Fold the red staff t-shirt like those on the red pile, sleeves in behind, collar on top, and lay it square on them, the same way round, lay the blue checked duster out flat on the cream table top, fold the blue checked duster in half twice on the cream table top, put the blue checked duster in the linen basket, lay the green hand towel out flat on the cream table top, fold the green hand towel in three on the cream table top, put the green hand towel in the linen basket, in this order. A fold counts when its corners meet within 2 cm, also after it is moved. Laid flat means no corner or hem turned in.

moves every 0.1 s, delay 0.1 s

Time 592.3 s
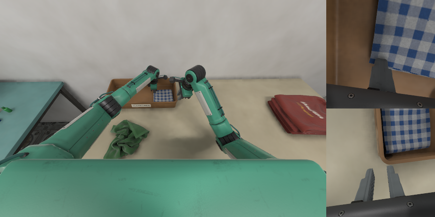C555 R527633368477595520490477597023e585635297 L486668413500599512504512401000e438604326 E500555

hold
L499494498
L499489498
L498484498
L496481496
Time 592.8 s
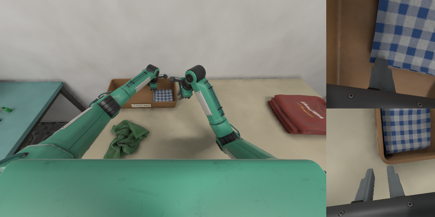C555 R527633368477595520490477597023e585635297 L486665413500599513504513401000e437604326 E500555

L495480494
L494481492
L493482493
L494484493
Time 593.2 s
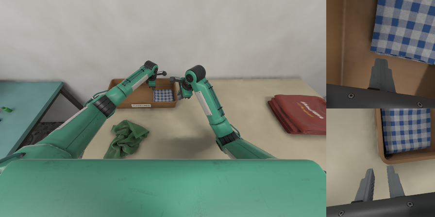C555 R527633368477595520490477597023e585635297 L483657411499599513504513401000e432603326 E500555

L495487494
L497490495
hold
hold
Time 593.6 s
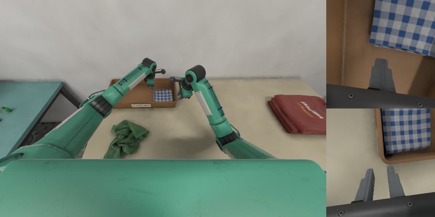C555 R527633368477595520490477597023e585635297 L482652409500599513504513401000e428603326 E500555

L499499499
hold
R501499498 L500498498500500500525
R505498495503500498500e514497499 L500491497502500500500
R510497490507500495500e529493498 L500483495504500500500
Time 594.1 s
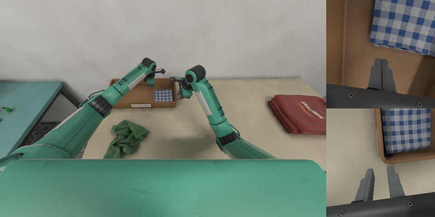C555 R527633368477595520490477597023e585635297 L482652409500599512504512401010e427603326 E500555

R516496485511499493500e542489496 L500474493506500500500
R520495482513499491500e542490491 L500468491508500501500e484495499
R521495481513498491500e535493486 L501468486510500501500
R518495481512495493500e529497483 L502471480511501500500
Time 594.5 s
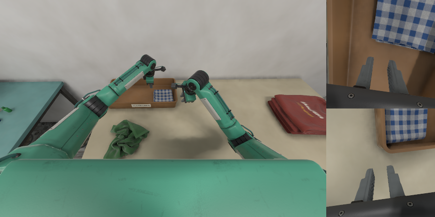C555 R533632363486593534486464592023e601631294 L481642406499598521504521402025e421602325 E500555

R516495482511492495500 L504477471513501500500
R515494484511490496500 L505480465515501500500
R514495484511488497500 L506485461516501501500
R513496484511488497500 L507489459517501501500
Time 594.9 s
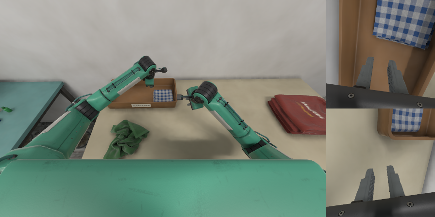C555 R541630356489587549473450582023e614630286 L483632395499592540503540408025e411605320 E500555

R511497486509490497500 L507498457515501500500
R509498487508491497500 L507507456512502500500
R507499487508491498500 L506514456510502500500
R507499487508491498500 L506517456510501500500
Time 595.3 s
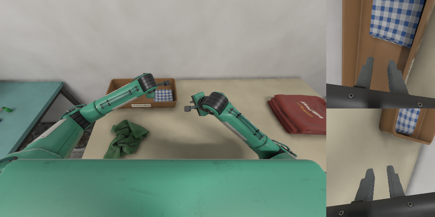C555 R546628350484579559459440569023e626626276 L486630377500580559501559420025e403612313 E500555

R507499488507492498500 L506516457510501500500
R506499489507492498500 L505514461510501500500
R504500492505494498500 L504511469508501500500
R502499494504496499500 L503508477505501500500
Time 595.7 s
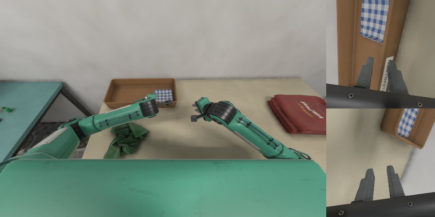C555 R549628345479573565449435556023e636621266 L489637359501570571500571430025e399620304 E500555

R501499496 L502504488
R500499498501499499500 L500502496
L500500499
R499500499500500500500
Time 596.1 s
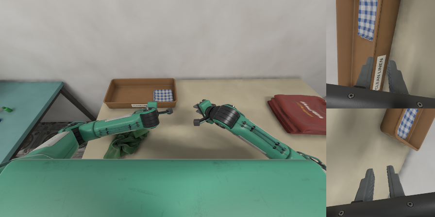C555 R550628344477571567446433552023e639619263 L490640353501567574499574433025e399623301 E500555

hold
R500499499 L499499499501500500500
B494503500
B483509499
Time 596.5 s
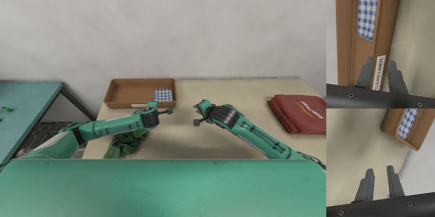C555 R550629344477571567446433552023e639619263 L490640353501567574499574433025e399623300 E500555

L499498497500500500500 B471515499
B461520499
B453524498
B448528497
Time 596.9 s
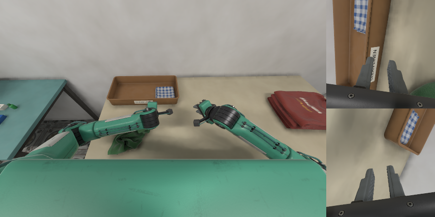C555 R549628343477571567446433552023e638619262 L490640352501567574499574433025e399623299 E500555

B445529498
B445529498
B447528498
B452525498
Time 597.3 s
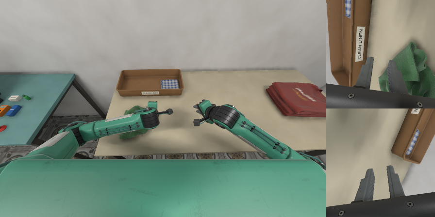C555 R550628344477571567446433552023e639619263 L490640353501567574499574433025e399623301 E500555

B459521498
B469516499
B480510499
B492504500
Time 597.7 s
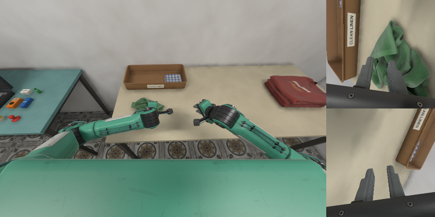C554 R550628344477570567446433551023e639619265 L490639354501567575499575433025e400623302 E500555

L501500501
hold
hold
hold
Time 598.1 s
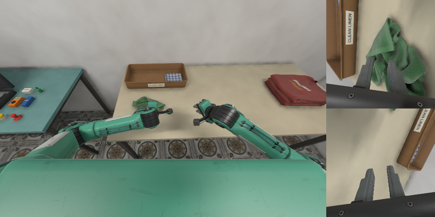C555 R550629344477571567446434552023e638619263 L490640354501567574499574433025e399623300 E500555

hold
hold
hold
L501504501500496500500
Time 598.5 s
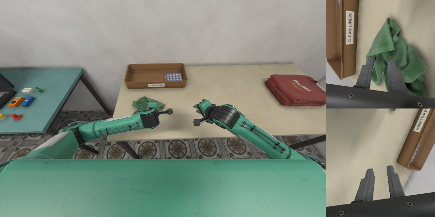C555 R550628344477571567446433552023e639619263 L490640353501567574499574433025e399623301 E500555

L503508503501492500500
L506512504501489500500
L508515505501486500500
L508517506502484501500
